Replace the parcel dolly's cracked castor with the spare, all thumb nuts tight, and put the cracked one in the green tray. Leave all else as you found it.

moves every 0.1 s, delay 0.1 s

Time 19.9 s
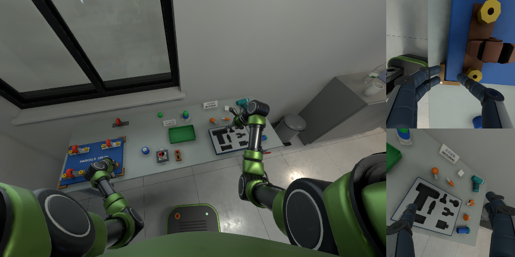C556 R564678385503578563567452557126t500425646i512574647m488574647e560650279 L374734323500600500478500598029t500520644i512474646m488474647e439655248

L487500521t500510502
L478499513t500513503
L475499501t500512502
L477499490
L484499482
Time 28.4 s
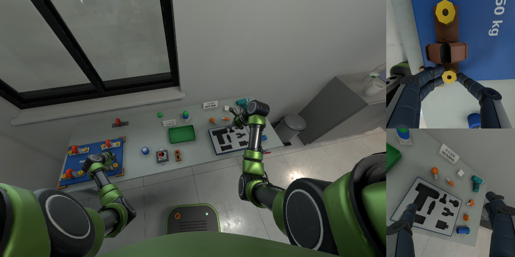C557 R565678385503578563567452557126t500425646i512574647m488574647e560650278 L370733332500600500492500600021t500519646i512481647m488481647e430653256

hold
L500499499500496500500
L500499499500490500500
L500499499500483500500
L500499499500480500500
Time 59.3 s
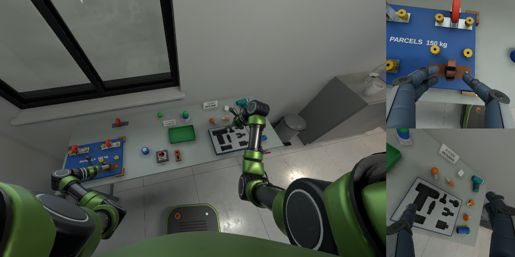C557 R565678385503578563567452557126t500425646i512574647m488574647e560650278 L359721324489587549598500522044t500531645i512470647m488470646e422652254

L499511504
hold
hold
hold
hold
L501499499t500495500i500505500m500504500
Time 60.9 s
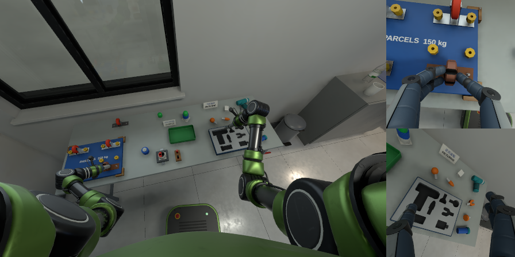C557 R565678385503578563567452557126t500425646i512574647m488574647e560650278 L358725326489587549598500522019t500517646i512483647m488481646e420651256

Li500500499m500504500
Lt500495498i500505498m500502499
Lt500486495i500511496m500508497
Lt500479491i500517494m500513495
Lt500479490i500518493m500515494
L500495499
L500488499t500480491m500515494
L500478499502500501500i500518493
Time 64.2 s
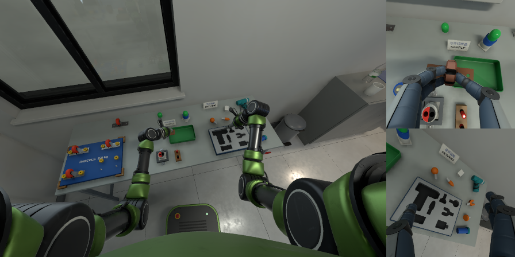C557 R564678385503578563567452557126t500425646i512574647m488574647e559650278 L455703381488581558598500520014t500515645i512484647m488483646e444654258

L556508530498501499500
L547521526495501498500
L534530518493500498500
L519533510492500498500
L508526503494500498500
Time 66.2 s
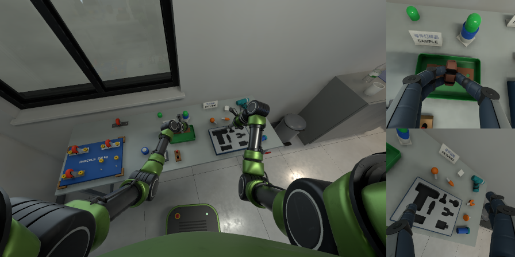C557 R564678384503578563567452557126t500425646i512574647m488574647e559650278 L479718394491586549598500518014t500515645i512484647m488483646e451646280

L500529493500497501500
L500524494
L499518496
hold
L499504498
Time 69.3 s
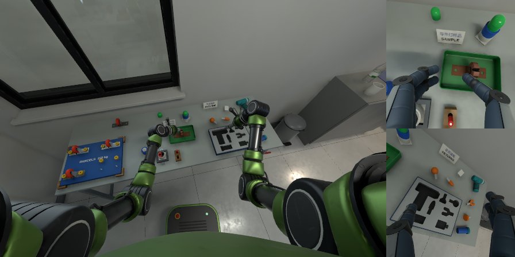C557 R564678385503578563567452557126t500425646i512574647m488574647e559650278 L459713384489586549598501521044t500531645i512470647m488470646e445651268

L429499488
L430499488
L429499488500500500500
L430499489
L430500489
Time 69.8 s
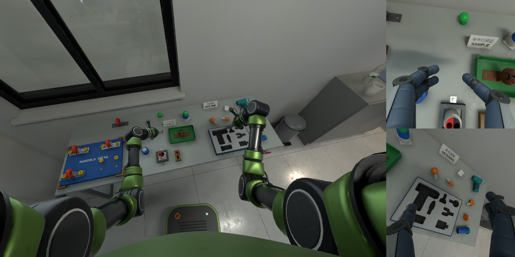C557 R564678385503578563567452557126t500425646i512574647m488574647e559650278 L430713380489586549598500522044t500531645i512470647m488470646e438652265

L433500489
L443499491
L457499492
L474499495
hold
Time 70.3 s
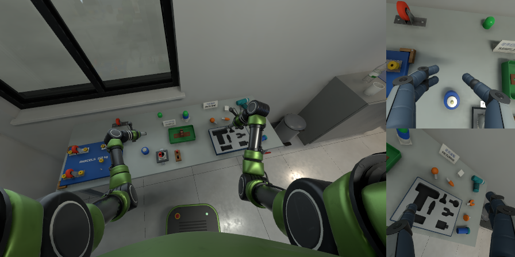C557 R565678385503578563567452557126t500425646i512574647m488574647e560650278 L404713376490586549598500521044t500531645i512470647m488470646e431650269

L496499498
hold
hold
hold
B502502500
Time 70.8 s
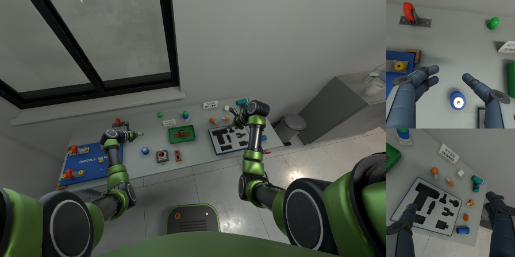C557 R564678385503578563567452557126t500425646i512574647m488574647e560650278 L401713376489586549598500521044t500531645i512470647m488470646e429650269

B508509500
B517519500
B525529499
B531537499
B536543500
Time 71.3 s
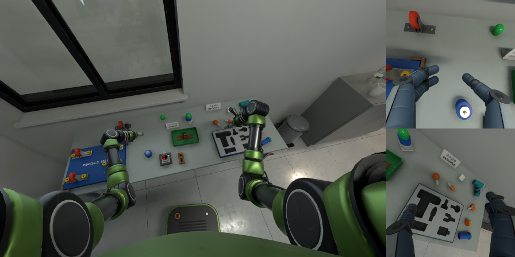C556 R563678386502578563567452557126t500425646i512574647m488574647e559650278 L399713377489586549598501522044t500531645i512470647m488470646e429650270

B540547500
B541548499
B539546499
B536542500
B531536500
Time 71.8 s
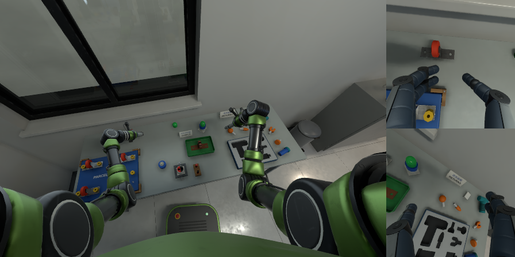C557 R565678384503578563567452557126t500425646i512574647m488574647e563650275 L401714375489587549598500521044t500531645i512470647m488470646e433650267

B525529500
B517520500
B509510500
hold
hold
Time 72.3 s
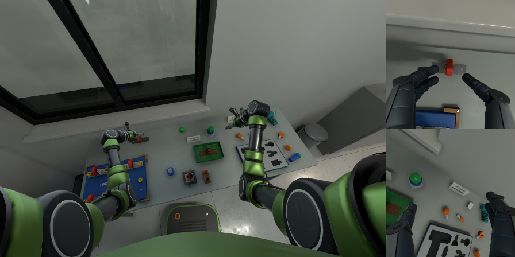C557 R566678384503578563566452557126t500425646i512574647m488574647e562650276 L402714375489587549598500521044t500531645i512470647m488470646e432650267

hold
hold
hold
hold
hold
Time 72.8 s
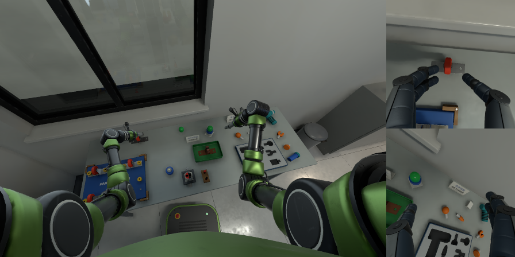C557 R564678385503578563567452557126t500425646i512574647m488574647e559650278 L401713376489587549598500521044t500531645i512470647m488470646e429650269

hold
hold
hold
L501499499
hold
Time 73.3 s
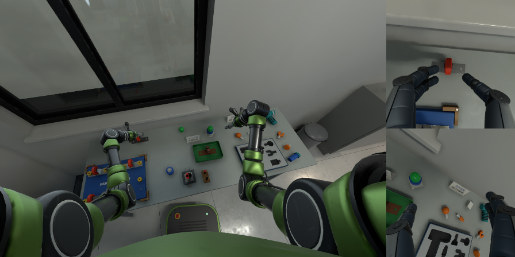C557 R564678385503578563567452557126t500425646i512574647m488574647e559650278 L401713376489586549598500521044t500531645i512470647m488470646e429650269

hold
L499504500
L497512500
L495521502
L494527504
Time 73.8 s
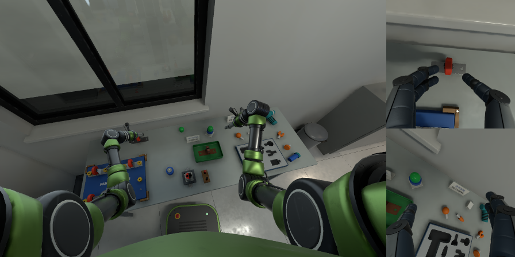C557 R565678385503578563567452557126t500425646i512574647m488574647e560650278 L400716376489587549598500521044t500531645i512470647m488470646e429650270

L494529506
L495527508
L496523509
L497519509
L499513506
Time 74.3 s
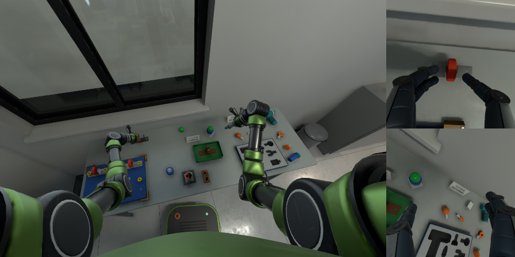C557 R565678385503578563567452557126t500425646i512574647m488574647e560650278 L398727379489587549598500521044t500531645i512470647m488470646e425646277

hold
L500502501
hold
hold
hold
hold
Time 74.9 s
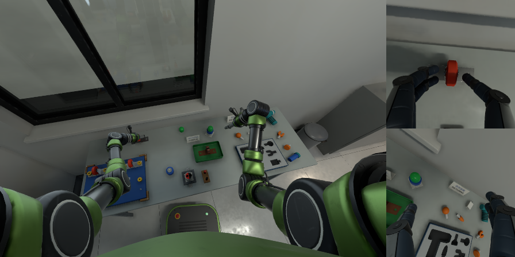C557 R565678385503578563567452557126t500425646i512574647m488574647e560650278 L398730381489586549598500521044t500531645i512470647m488470646e423644281

hold
hold
L501499498
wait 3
Lt500496500i500506499m500505500
hold
Lt500496500i500505500
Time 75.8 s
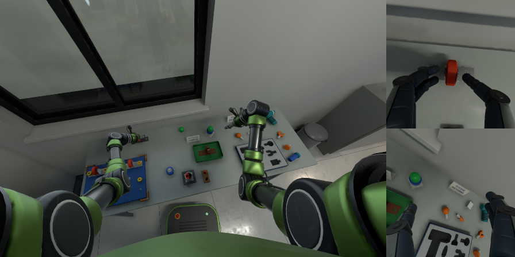C557 R565678385503578563567452557126t500425646i512574647m488574647e560650278 L398730381489586549598500521042t500530645i512471647m488471646e423644281

Lt500496500i500504500m500505500
Lt500496500i500504500
Lt500496500i500505500m500504500
Lt500496500i500504500m500504500
Lt500496500i500504500m500504500
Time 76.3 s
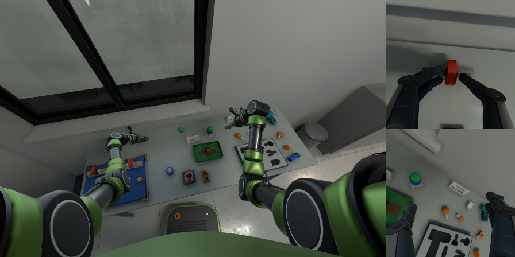C557 R565678385503578563567452557126t500425646i512574647m488574647e560650278 L398730381489586549598500521028t500524645i512479646m488478646e423644280

Lt500496500i500504500m500504500
Lt500496500i500504500m500504500
Lt500496500i500504500m500504500
Lt500501500i500504500m500504500
Lt500499500i500501500m500500501
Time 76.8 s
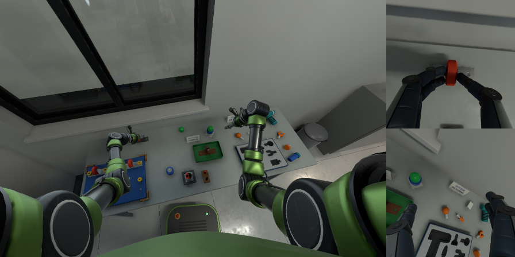C557 R565678385503578563567452557126t500425646i512574647m488574647e560650278 L398730381489586549598500521018t500519645i512484647m488484647e423644280

Lt500491497i500506498m500506498
Lt500483493i500511495m500511495
Lt500479490i500516493m500516493
L501496500
L500487499501500500500t500481492
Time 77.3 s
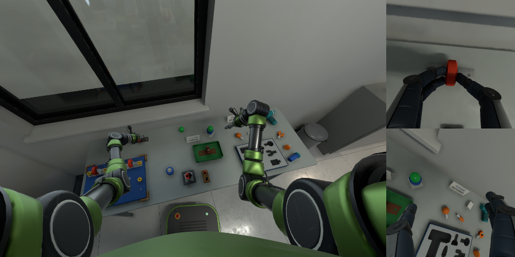C557 R565678385503578563567452557126t500425646i512574647m488574647e560650278 L398730381489587549598500522014t500516644i512485646m488485646e423644280

L501475499503500500500
L500460498506500501500
L500449497508500502500
L496443490509500502500
L491445481508500502500
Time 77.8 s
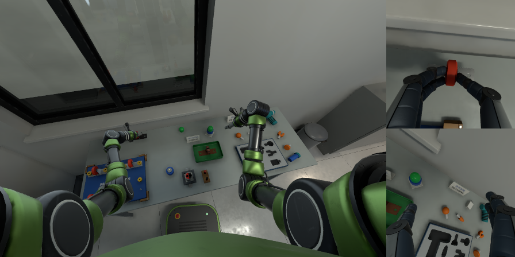C557 R565678384503578563567452557126t500425646i512574647m488574647e560650278 L398717381488583554598500522014t500516644i512485646m488485646e427648274

L483458467506500501500
L476472455504500501500
L471486447
L468493443
L468498441
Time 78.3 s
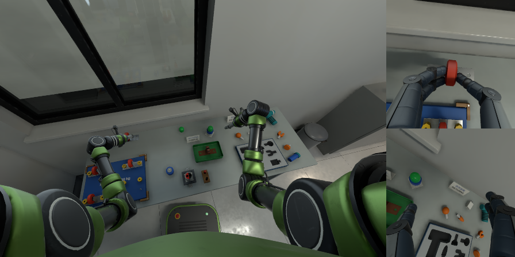C557 R565678385503578563567452557126t500425646i512574647m488574647e560650278 L389703365487579560598500521014t500516644i512485646m488485646e431652260

L468499441
L468499441
L468499441
L468500440
L467500441
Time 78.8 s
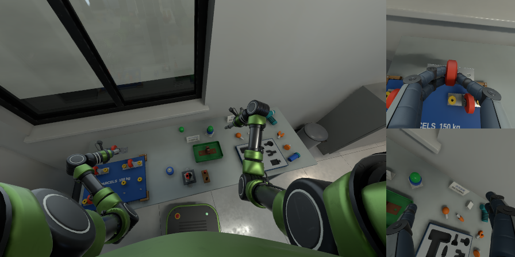C557 R565678385503578563567452557126t500425646i512574647m488574647e560650278 L376703341487579560598500521014t500516644i512485646m488485646e433654251

L468500442
L470500445
L475500453
L481499465
L489499479
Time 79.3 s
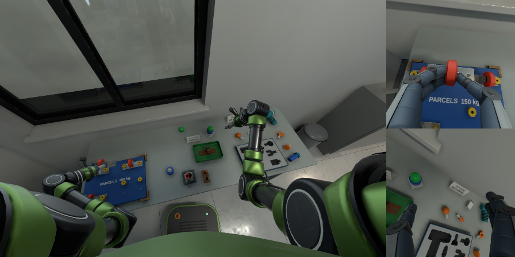C557 R565678385503578563567452557126t500425646i512574647m488574647e560650278 L363703319487579560598500521014t500516644i512485646m488485646e433654248

Lt500482492i500516493m500516493
L499499496
hold
hold
B499499500
B495494500
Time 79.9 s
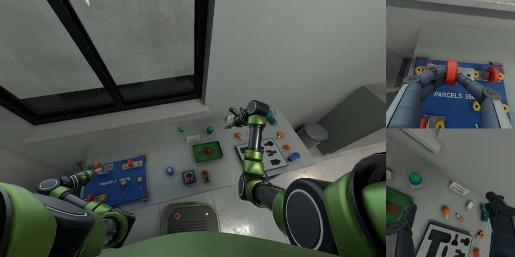C557 R565678385503578563567452557126t500425646i512574647m488574647e560650278 L361703316487579560598500521014t500516644i512485646m488485646e431654247

B487485500
B478474500
B470465500
B465458499
B462454499
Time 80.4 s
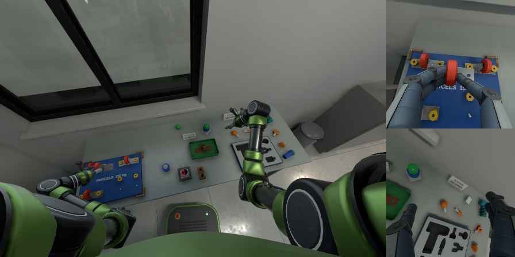C557 R566678384503578562566452557126t500425646i512574647m488574647e562650276 L363703315487579560598500521014t500516644i512485646m488485646e435654245

B460453500
B461454500
B464458500
B469464500
B476472500
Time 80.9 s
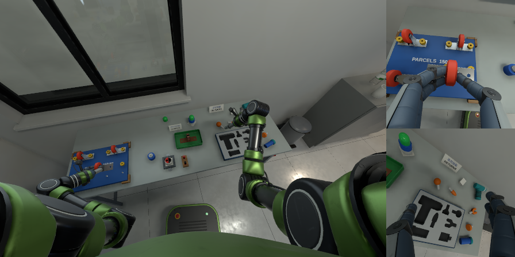C556 R564678385503578563567452557126t500425646i512574647m488574647e559650279 L361703316487579560598500522014t500516644i512485646m488485646e430654248

B484480499
B492490500
hold
hold
hold
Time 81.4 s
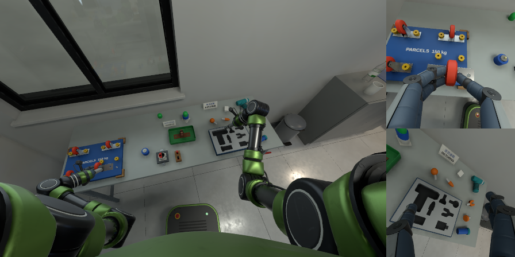C556 R564678386503578563567452557126t500425646i512574647m488574647e558650280 L360702317486579560598500522014t500516644i512485646m488485646e430654248

hold
hold
hold
hold
Lt500483493m500517493
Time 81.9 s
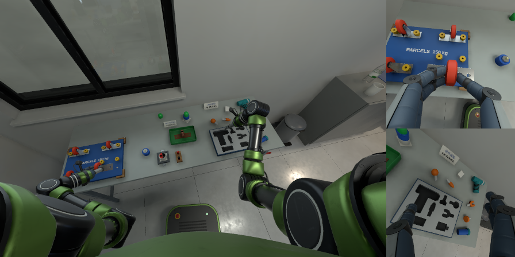C556 R565678385503578563567452557126t500425646i512574647m488574647e560650278 L361703316487579560598500521014t500516644i512485646m488485646e432654247

hold
hold
hold
hold
L502505498498500500500
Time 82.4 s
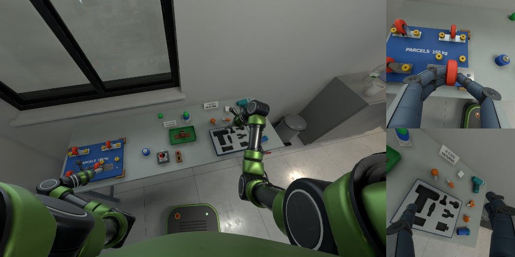C557 R565678385503578563567452557126t500425646i512574647m488574647e560650278 L361703316487579560598500521014t500517644i512485646m488485646e432654247

L502513498496500499500
L502524498493500498500
L502530498491500498500
L502530498491500498500
L502524498493500499500
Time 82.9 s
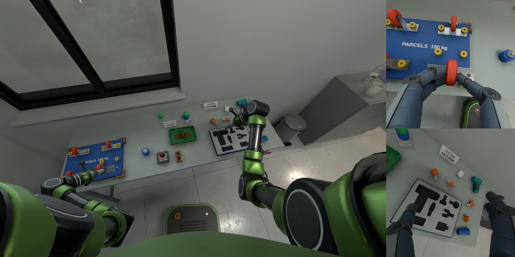C557 R565678385503578563567452557126t500425646i512574647m488574647e560650278 L361710316488583554598500521014t500517644i512485646m488485646e430654248

L502514498
L501506498498500500500
hold
hold
hold
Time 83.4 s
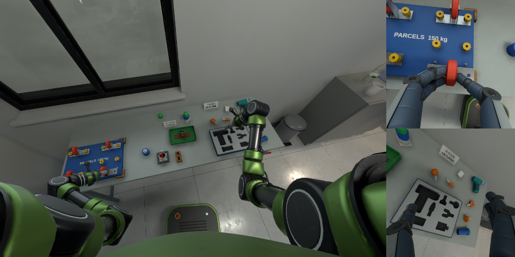C557 R565678385503578563567452557126t500425646i512574647m488574647e560650278 L362717315489587549598500521014t500517644i512485646m488485646e428653249

L499501507500499500500
L497504514
L495507520500498499500
L495509521
L495510517
